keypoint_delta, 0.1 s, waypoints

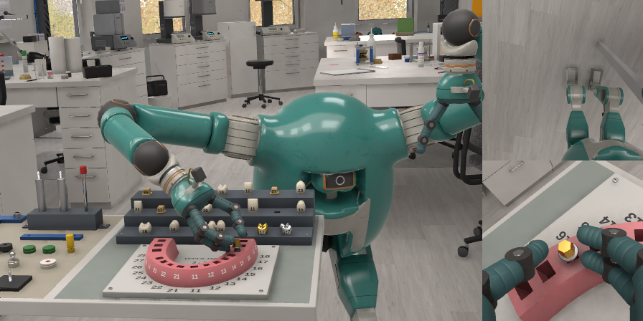R -35 437 1272, 69 58 -44, -66 24 -71, 24, tips 0 -20 146, 12 19 147, -12 23 147. L 426 302 1383, 0 100 0, -100 0 -3, 126, tips 0 75 145, 12 -74 147, -12 -74 147. Base. Camera 510, -1 22 97, 100 4 0

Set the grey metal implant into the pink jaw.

R499479482501515540505516525t500500500i500500500m500500501 L500500499500500499500499500 B500500500
